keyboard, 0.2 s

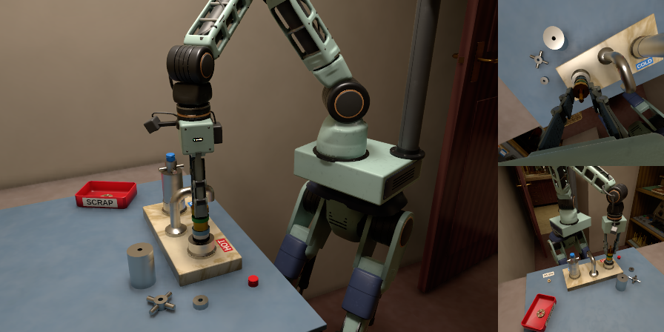R -104 416 806, 1 100 1, -22 -1 97, 34. Base. Camera 581, 0 39 92, 100 0 0

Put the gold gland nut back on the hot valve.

> f1 x34
